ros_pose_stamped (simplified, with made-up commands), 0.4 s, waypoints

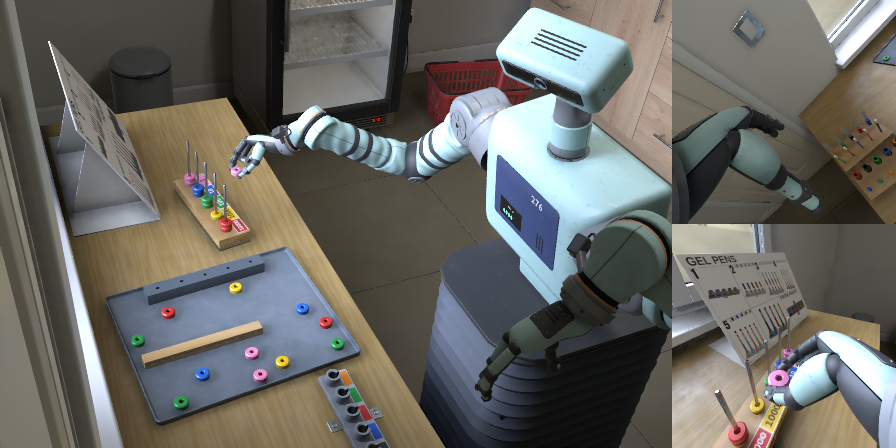R 472 -511 147, 69 16 -71, 22 -98 0, 10, tips 13 24 104, 13 56 105, 5 37 54. L 404 389 426, 0 0 -100, -100 0 0, 81, tips 13 10 103, 18 -89 104, 3 -90 105. Base. Camera 889 870 1137, -34 -71 -62, -92 39 6
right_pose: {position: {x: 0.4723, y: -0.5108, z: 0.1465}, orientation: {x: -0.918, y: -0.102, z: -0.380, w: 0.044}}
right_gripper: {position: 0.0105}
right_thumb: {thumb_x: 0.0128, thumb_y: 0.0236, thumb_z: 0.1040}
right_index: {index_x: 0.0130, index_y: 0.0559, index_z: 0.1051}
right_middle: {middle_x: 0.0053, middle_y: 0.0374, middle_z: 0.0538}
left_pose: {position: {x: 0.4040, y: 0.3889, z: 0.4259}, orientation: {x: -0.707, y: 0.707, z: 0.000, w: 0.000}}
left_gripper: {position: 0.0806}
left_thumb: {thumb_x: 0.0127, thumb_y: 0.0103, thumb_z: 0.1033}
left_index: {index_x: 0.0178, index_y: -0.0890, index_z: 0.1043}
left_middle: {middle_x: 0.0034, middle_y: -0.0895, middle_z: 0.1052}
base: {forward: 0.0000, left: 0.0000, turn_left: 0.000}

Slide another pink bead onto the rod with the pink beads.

right_pose: {position: {x: 0.5008, y: -0.5961, z: 0.1745}, orientation: {x: -0.913, y: -0.139, z: -0.379, w: 0.057}}
right_gripper: {position: 0.0000}
right_thumb: {thumb_x: 0.0139, thumb_y: 0.0357, thumb_z: 0.1010}
right_index: {index_x: 0.0143, index_y: 0.0437, index_z: 0.1013}
right_middle: {middle_x: 0.0052, middle_y: 0.0377, middle_z: 0.0534}
left_pose: {position: {x: 0.4041, y: 0.3887, z: 0.4261}, orientation: {x: -0.707, y: 0.707, z: 0.001, w: 0.000}}
